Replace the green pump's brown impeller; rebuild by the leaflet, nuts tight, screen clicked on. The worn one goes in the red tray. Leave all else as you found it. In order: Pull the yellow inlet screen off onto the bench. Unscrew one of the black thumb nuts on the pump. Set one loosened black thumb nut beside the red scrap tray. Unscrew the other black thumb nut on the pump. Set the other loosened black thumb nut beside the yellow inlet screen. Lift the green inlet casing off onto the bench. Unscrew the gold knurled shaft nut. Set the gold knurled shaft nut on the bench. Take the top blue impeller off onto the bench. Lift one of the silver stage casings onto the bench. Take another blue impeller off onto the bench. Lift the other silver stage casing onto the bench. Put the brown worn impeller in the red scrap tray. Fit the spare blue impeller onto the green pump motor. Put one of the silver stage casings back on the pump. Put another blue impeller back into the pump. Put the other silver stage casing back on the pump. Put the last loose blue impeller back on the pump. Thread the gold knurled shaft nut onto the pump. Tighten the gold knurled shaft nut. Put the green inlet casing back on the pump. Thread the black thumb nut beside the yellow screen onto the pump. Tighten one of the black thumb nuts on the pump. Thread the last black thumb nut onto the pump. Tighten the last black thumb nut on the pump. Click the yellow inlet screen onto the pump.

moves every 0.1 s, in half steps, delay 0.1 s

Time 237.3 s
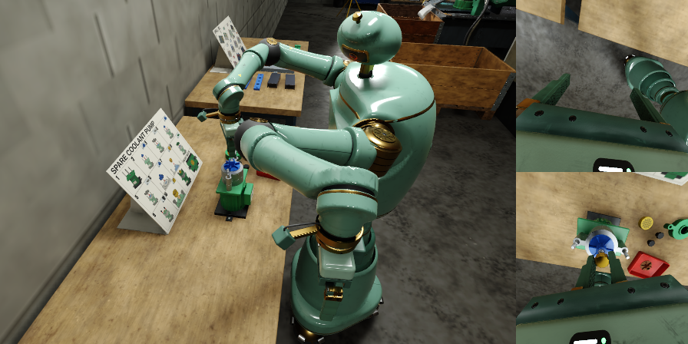C538 R478650466501600500474500596024e510585531 L527623328499600500512500599110e498587391

hold
hold
R502498501502500501500
hold
hold
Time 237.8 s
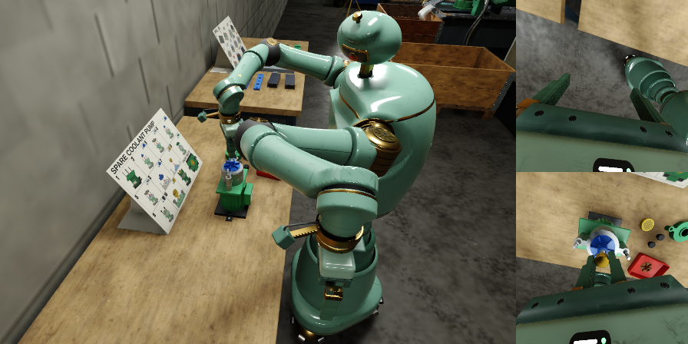C538 R478651465500600500471500596024e509585530 L527623328499600500512500599110e498587391

R500508500
R500518500
R502518501
R502514501
hold
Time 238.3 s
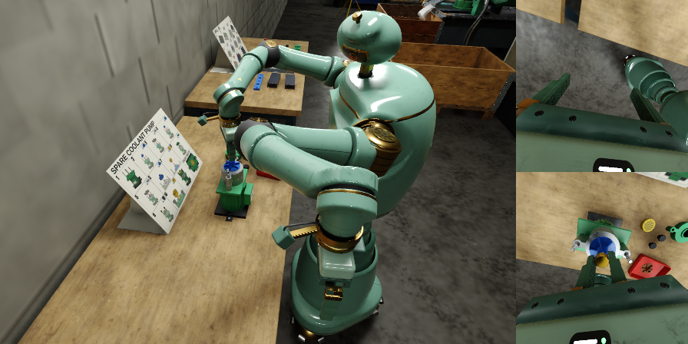C538 R478654466500600500472500596024e509587530 L527623328499600500512500599110e498587391

R500502500500498500500
hold
hold
R500502500500524500500
R500502500500552500500
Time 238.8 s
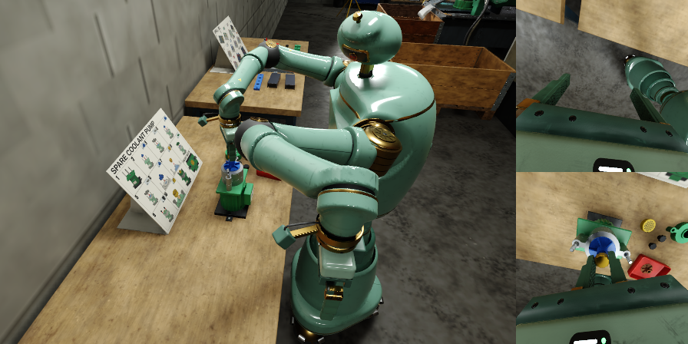C538 R478654466500600500473500596024e509587530 L528623329499600500512500599110e498587391

R500502500498580499500
R500502500498600499500
R500502500500610500500
R500502500498612499500
R500502500497614501500e496516505
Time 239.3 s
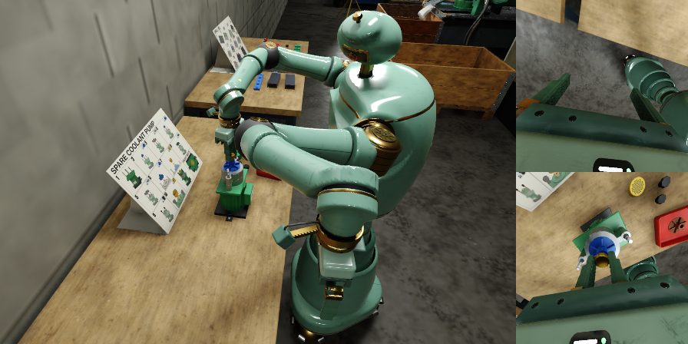C538 R478654466500600500555500584024e509588531 L528623329499600500512500599110e498587391

R501502498500614500500
R499502497498612499500
R499502497497612501500
R498502499499614502500
R498502499499614502500e496524505
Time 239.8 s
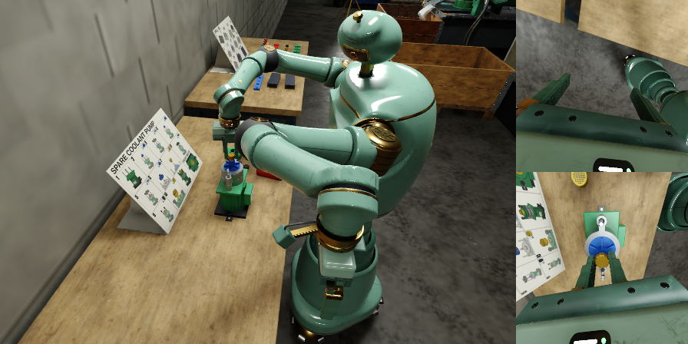C538 R479654466500600500600500493024e508591531 L528623329499600500512500599110e498587391

R498502499499612502500
R498502499499612502500
R498502499499614502500
R498502499499614502500
R498502499499614502500
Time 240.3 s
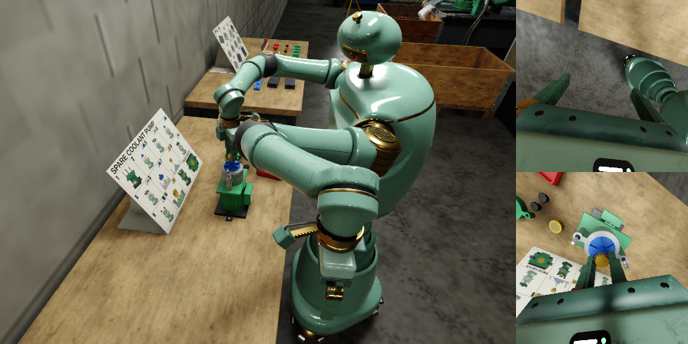C538 R479654466500600500543500410024e507596532 L528623328499600500512500599110e498587391

R498502499499612502500
R498502499499612502500
R497502501500612500500
R497502501500614500500
R497502501500614500500e499528497
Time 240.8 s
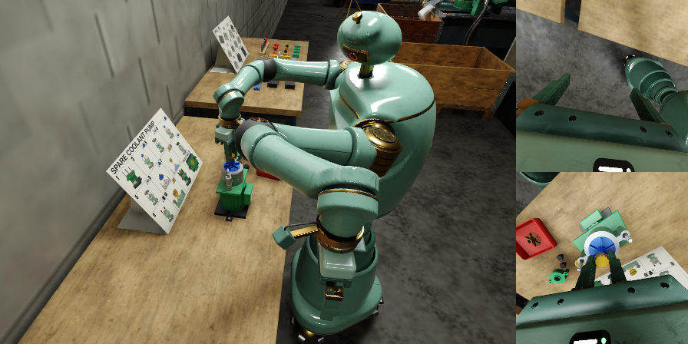C538 R479654466500600500443500418024e507600532 L528623328499600500512500599110e498587391

R497502501500614500500
R497502501500614500500
R499500502500612500500
R499498502500612500500
R499496502500614500500
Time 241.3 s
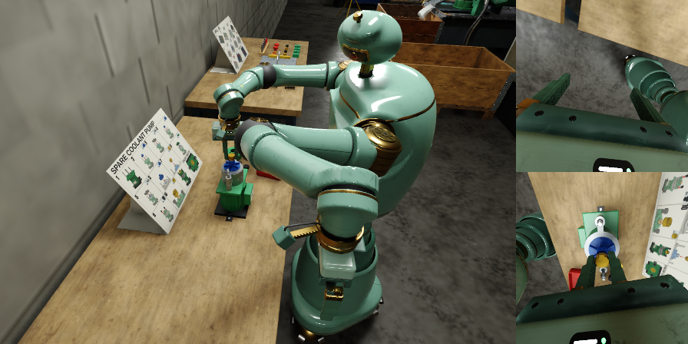C538 R478654465500600500401500510024e507607532 L528623328499600500512500599110e498587391

R499496502500608500500
R499494502500588500500
R499492502500564500500e501518494
R501492503500534500500e500510496
hold
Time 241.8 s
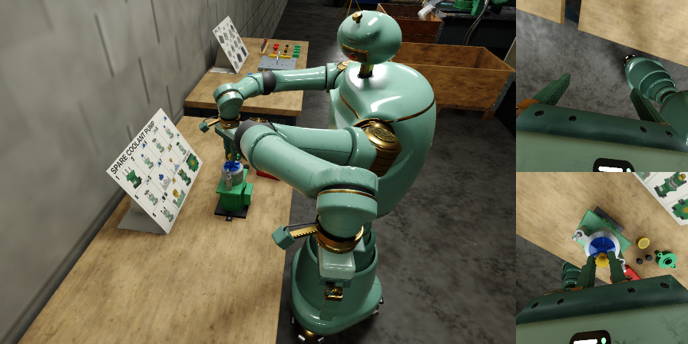C538 R478654465501600500439500579024e507613531 L527623328499600500512500599110e498587391

R502492501500502500500
hold
hold
R502492501500498500513
hold
hold
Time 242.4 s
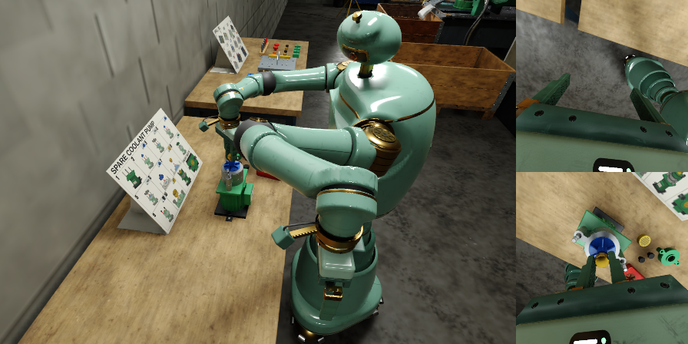C538 R478654465500600500440500580035e507613531 L527623328499600500512500599110e498587391

R500500500500500500500
R500500500500494500500
R502500501500464500500
R502500501500430500500
R502500501500404500500
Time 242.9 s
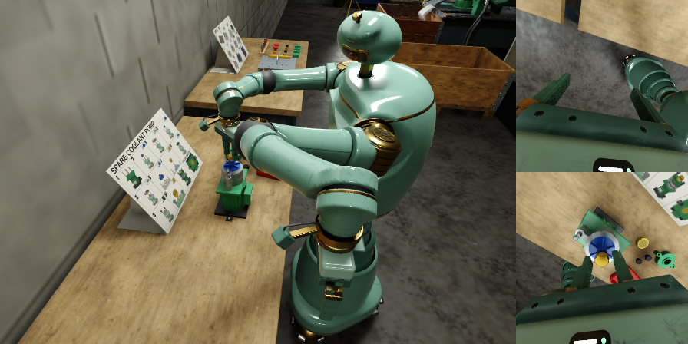C538 R478653466500600500431500573037e507612531 L527623328499600500512500599110e498587391

R499500502500388500500
R502498501500382500500
R502498501500382500500
R502498501500382500500
R500498500500382500500
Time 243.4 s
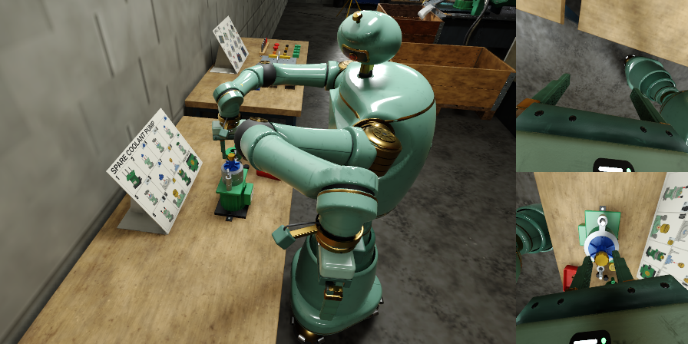C538 R478653466501600500402501478037e507605532 L528623328499600500512500599110e498587391

R500500500500382500500
R500500500499384502500e501486503
R502498501499382502500
R502498501500382500500
R500498500500382500500
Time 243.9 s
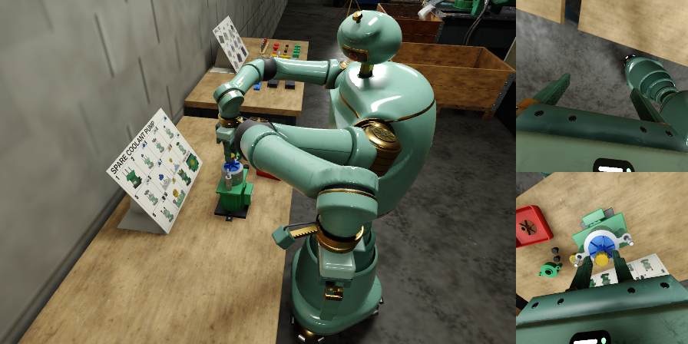C538 R478654466500600500477500403037e507599532 L527623328499600500512500599110e498587391

R500498500500382500500
R502500501500382500500
R502500501500382500500
R502500501500382500500
R500498500500382500500e501492498
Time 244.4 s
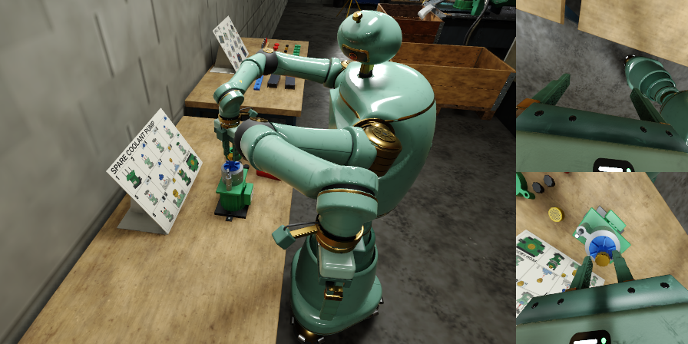C538 R478654466500600500578500437037e508593532 L528623329499600500512500599110e498587391

R500498500500382500500
R500498500500384500500
R502498501500382500500
R502500501500382500500
R502500501500382500500
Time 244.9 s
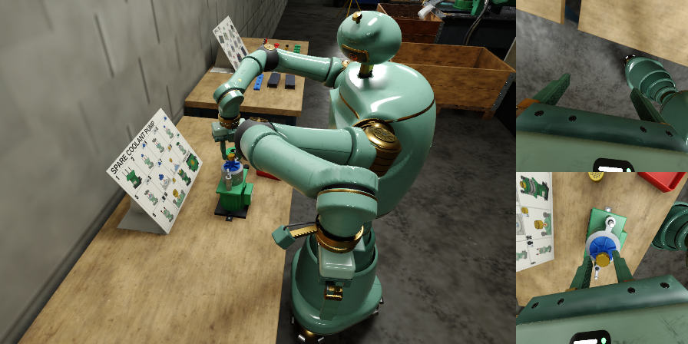C538 R478654466500600500591500542037e508590532 L527623328499600500512500599110e498587391

R500500500500382500500
R500498500500382500500
R502498501500386500500
R502498501500406500500
R502500501500434500463
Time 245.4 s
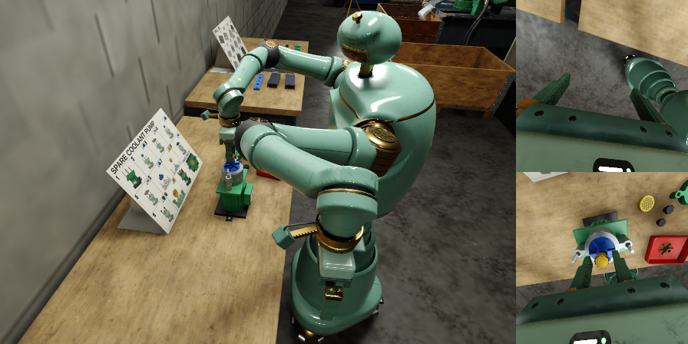C538 R478654466500600500502500600037e509587531 L528623328499600500512500599110e498587391

R500500500502464501500
hold
hold
R499500502500508500500
R499500502500538500500
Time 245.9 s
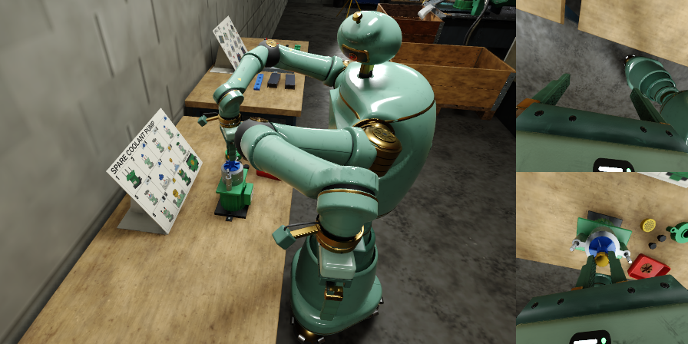C538 R478654466501600500471500596024e509586530 L528623328499600500512500599110e498587391

R499500502500572500500
R499500502500596500500e498512506
R499500502500612500500
R499500502500618500500
R499500502500618500500
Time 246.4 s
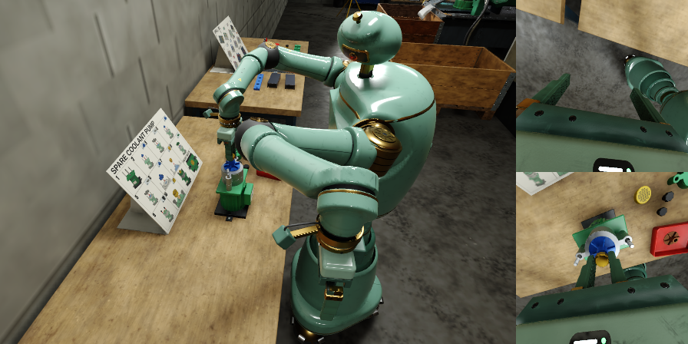C538 R478654466500600500539500592024e509588531 L528623328499600500512500599110e498587391

R499500502500618500500
R499500502500620500500
R499500502500620500500e498516506
R499500502500618500500
R499500502500618500500
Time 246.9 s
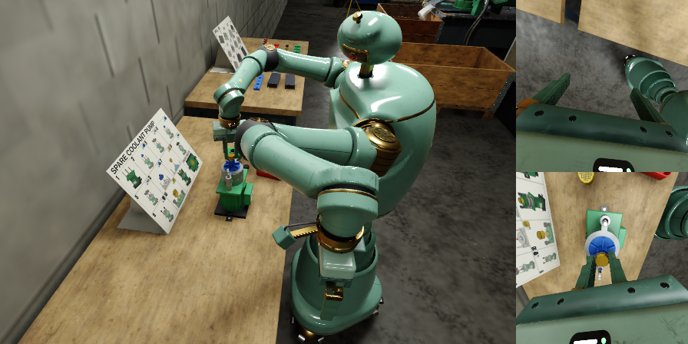C538 R478654466500600500600500505024e508591532 L528623328499600500512500599110e498587391

R499500502499620502500
R499500502499620502500
R499500502500618500500e497526503
R499500502500618500500
R499500502499618502500
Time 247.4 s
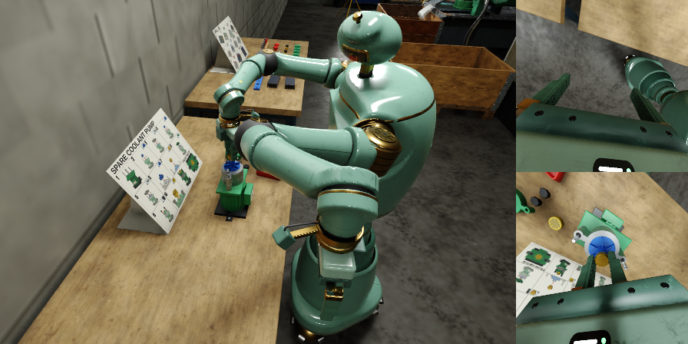C538 R479654466500600500548500412024e507596532 L528623328499600500512500599110e498587391

R499502502500620500500
R499502502500620500500
R499502502500618500500
R498502504500618500500
R498502504500618500500
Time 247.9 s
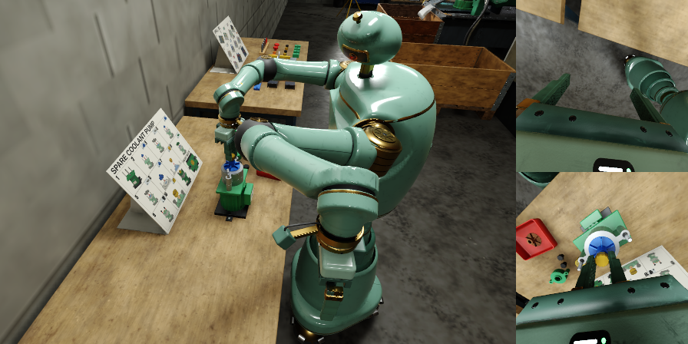C538 R479654466500600500442501419024e507601532 L528623328499600500512500599110e498587391

R498502504500618500500
R498502504499618502500
R498502504500618500500e501532498
R500502504500620500500
R500502504500616500500
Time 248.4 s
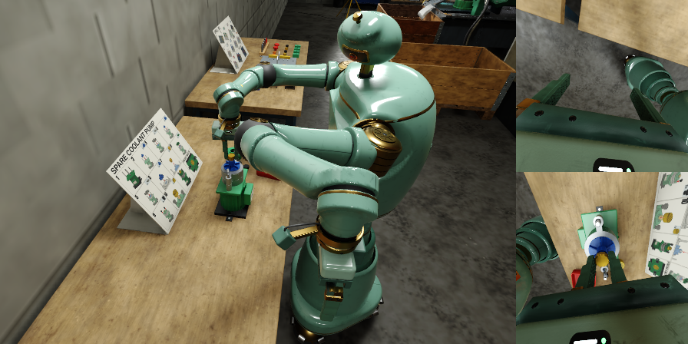C538 R478654465501600500401501517024e507607532 L528623328499600501512500599110e498587391

R501502503500594500500
R501502503500566500500
R501502503500536500500
hold
hold
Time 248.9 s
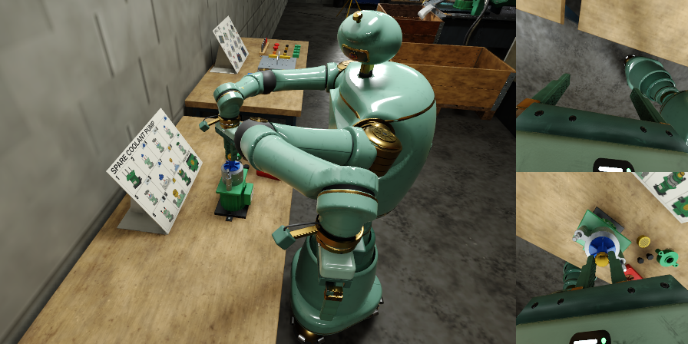C538 R478654466500600500440500580024e507612531 L528623328499600500512500599110e498587391

R501502503500500500513
hold
hold
hold
R500498500500494500500
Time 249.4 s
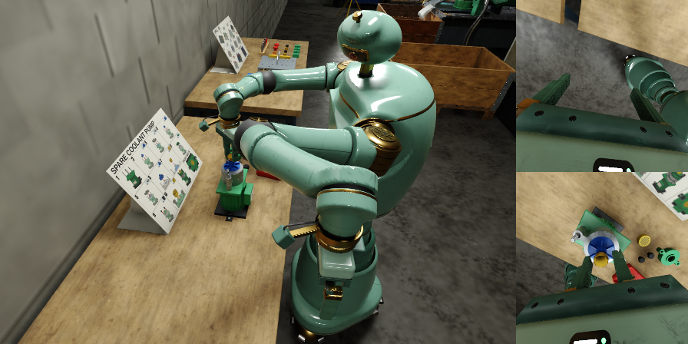C538 R478654466501600500441501580037e507612531 L527623329499600500512500599110e498587391

R500498500500464500500
R502498501500428500500
R502500501500402500500
R500498500500388500500
R502498501500384500500
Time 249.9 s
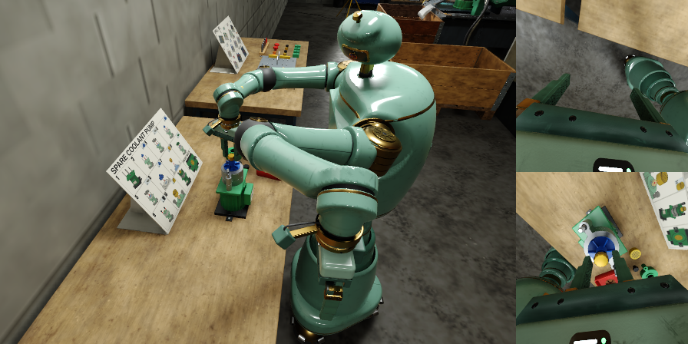C538 R478654466501600500410501544037e507609532 L527623329499600500512500599110e498587391

R502498501500382500500
R502498501500382500500e500482500
R500498500499382502500
R500500500499382502500
R500498500500382500500
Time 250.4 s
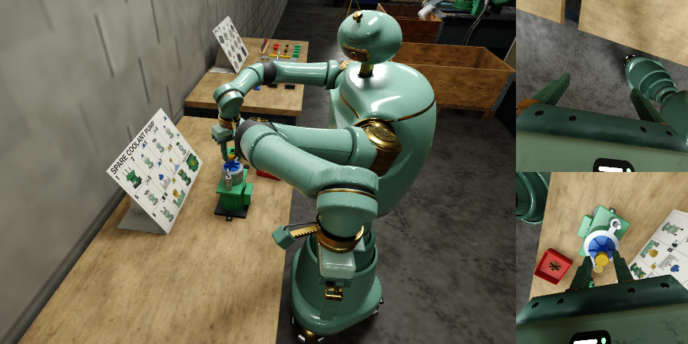C538 R478654466500600500421500438037e507603532 L528623328499600500512500599110e498587391

R502498501500382500500
R502498501500382500500
R500498500500382500500
R500498500500382500500
R500500500500382500500
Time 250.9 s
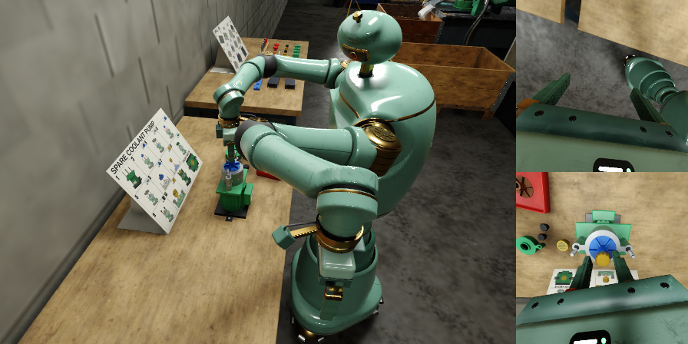C538 R478654466500600500521500402037e507596532 L528623329499600500512500599110e498587391

R501498498499382502500
R503498499499382502500e500494500
R502498501500382500500
R499500502500382500500
R500498500500382500500
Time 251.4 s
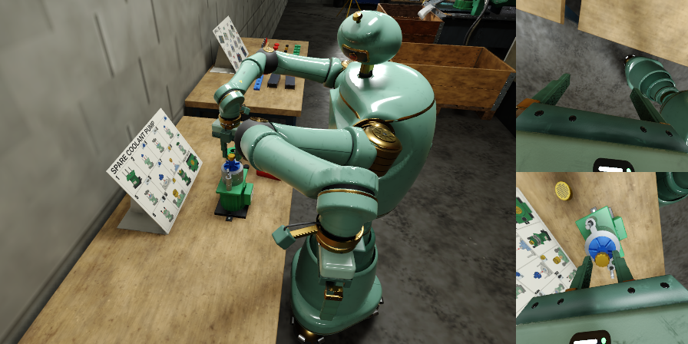C538 R478654466500600500597500477037e508593532 L528623329499600500512500599110e498587391

R502498501500382500500
R502498501500384500500
R500500500500384500500
R500500500502382501500
R502498501502382501500
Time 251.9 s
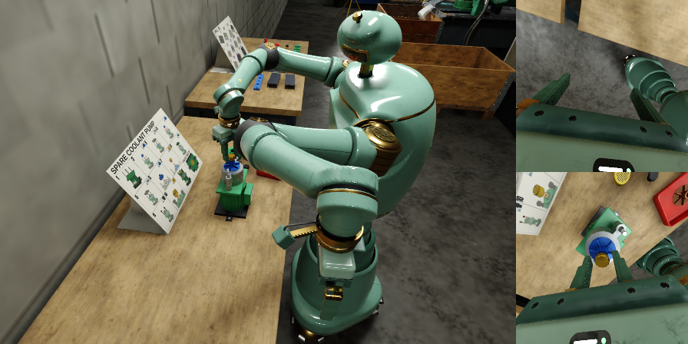C538 R478654466500600500564500577037e509589531 L528623329499600500512500599110e498587391

R502498501500386500500
R500498500500406500500
R500500500500434500463
R502500501500464500500
hold
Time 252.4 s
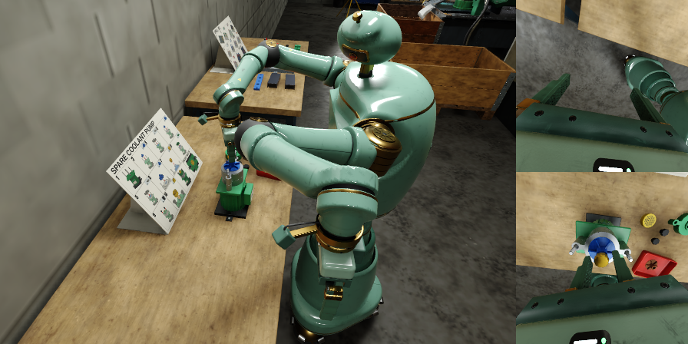C538 R478654466500600500476500597026e509587530 L528623329499600500512500599110e498587391

hold
R501498503500508500500
R501498503500538500500
R501498503500572500500
R501498503500598500500e497512503
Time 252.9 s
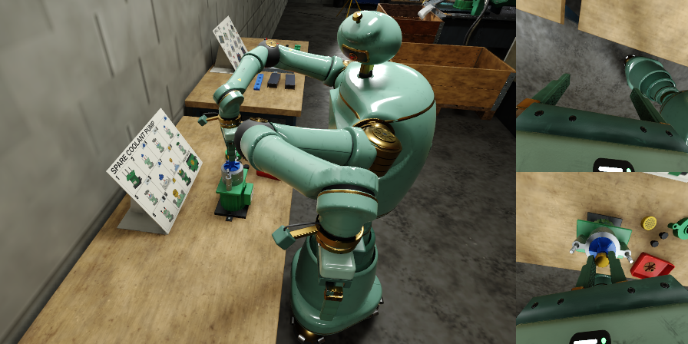C538 R478654466500600499482501598024e509587531 L527623328499600500512500599110e498587391

R501500503500614500500
R502500501500618500500
R502500501498618499500
R502500501498618499500
R500500500500618500500
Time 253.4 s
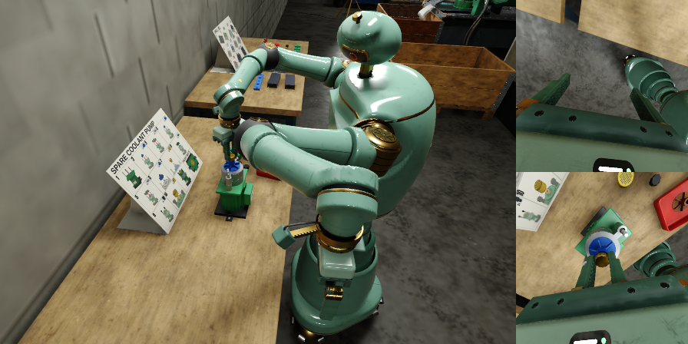C538 R478654466500600500575500566024e509589531 L528623329499600500512500599110e498587391

R500500500500618500500
R500500500500618500500e497520503
R500500500500618500500
R498500499498618499500
R498500499497618501500
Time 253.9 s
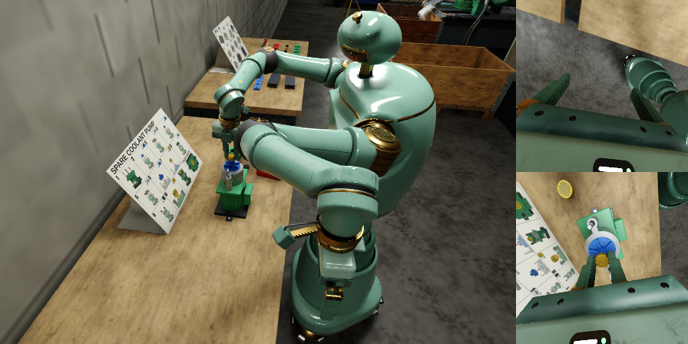C538 R479654466500600500592500461024e508593532 L528623328499600500512500599110e498587391

R497500501499618502500
R497500501500618500500
R497500501500620500500
R497500501499618502500
R497500503499618502500
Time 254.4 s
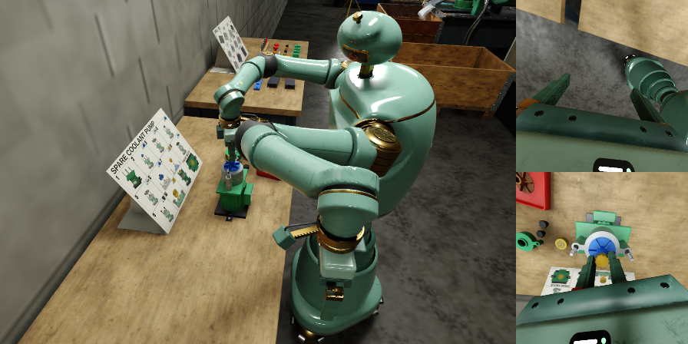C538 R479654466500600500505500400024e507597532 L528623328499600500512500599110e498587391

R497500503499618502500e497528501
R497500503499618502500
R497500503499620502500
R498500504500620500500
R498500504500618500500
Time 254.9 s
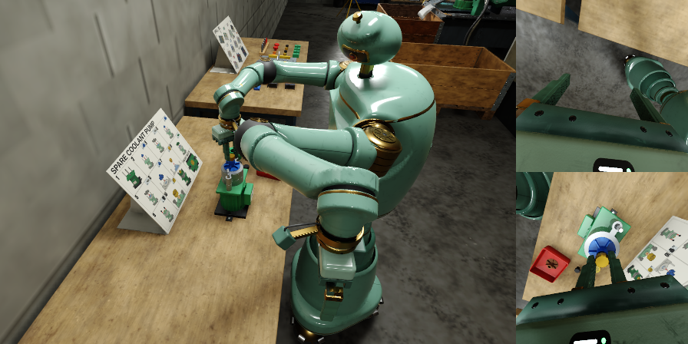C538 R479654465500600500412501452024e507603532 L528623328499600501512500599110e498587391

R498500504499618502500
R500500504499618502500
R500500504500614500500
R500500504500594500500
R500500504500568500500e502522496
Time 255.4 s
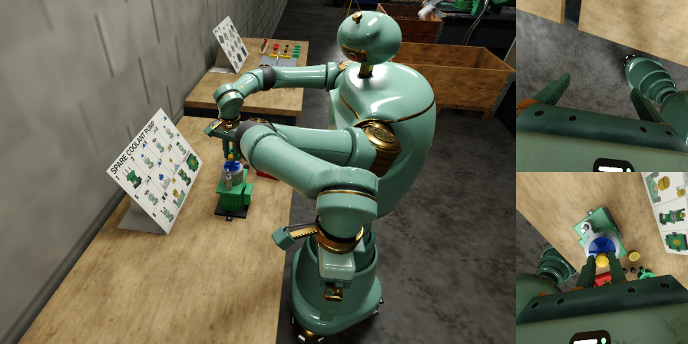C538 R478654465500600500418500557024e507609532 L527623328499600501512500599110e498587391

R502500505500536500500
R502500505500512500500
hold
hold
R502500505500500500513
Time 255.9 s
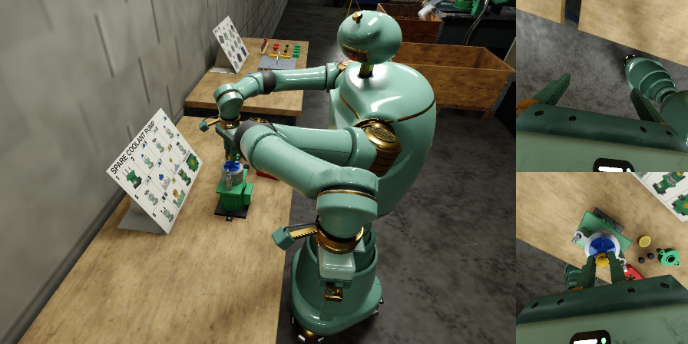C538 R478654465500600500440500580024e507612531 L527623328499600501512500599110e498587391

hold
R501500503
hold
R501500498500480500500
R502500501500444500500
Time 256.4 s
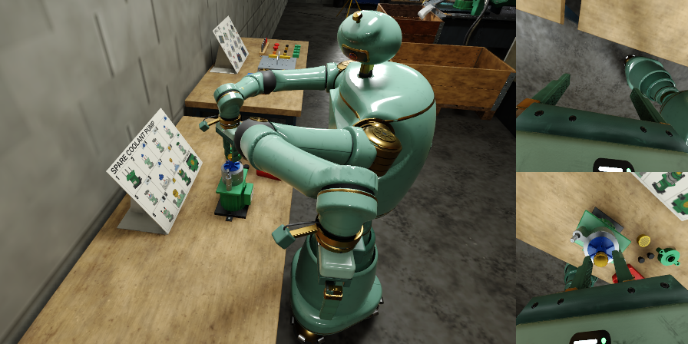C538 R478655466500600500439500579037e507612531 L527623329499600500512500599110e498587391

R502498501500414500500
R500498500500394500500
R500498500500386500500
R502498501500382500500
R502498501502382501500
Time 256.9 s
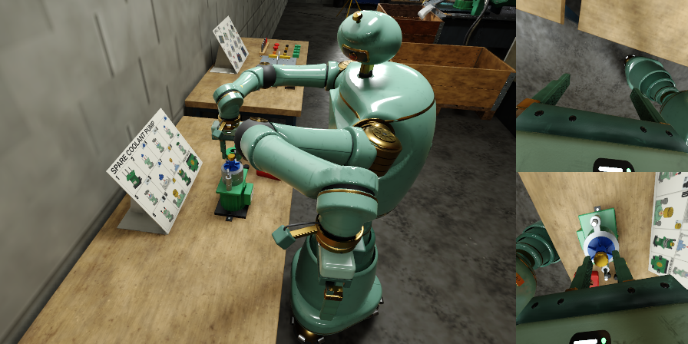C538 R478655466500600500400500501037e507607532 L527623328499600500512500599110e498587391

R502498501502382501500
R500498500500382500500
R500498500500382500500
R500498500500382500500e502484501
R503498499500382500500
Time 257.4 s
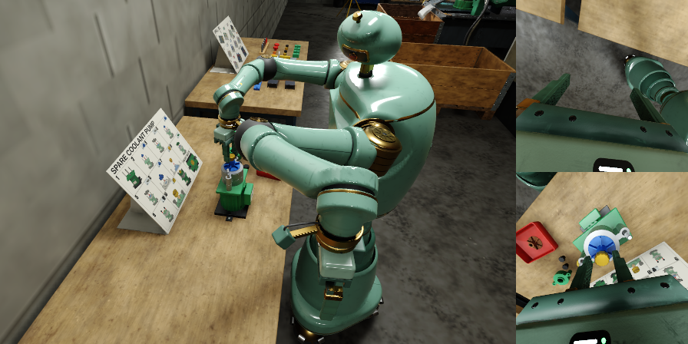C538 R478655466500600501456501410037e507599532 L527623328499600500512500599110e498587391

R502500501500382500500
R502498501500382500500
R500498500500384500500
R500498500500382500500
R500500500500382500500
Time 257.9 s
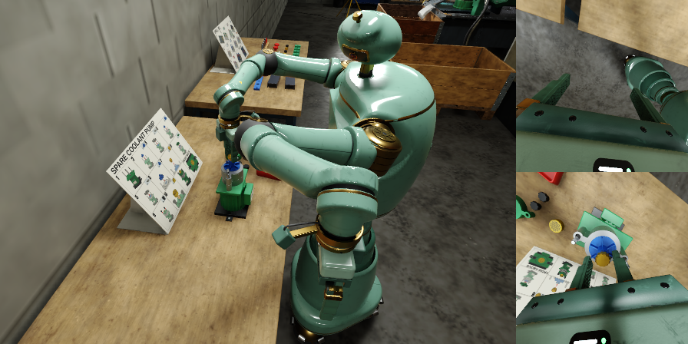C538 R478655466500600500561500421037e508595532 L528623329499600500512500599110e498587391

R502498501500382500500
R502498501500382500500e500496500
R500498500500382500500
R500500500500382500500
R500498500500382500500
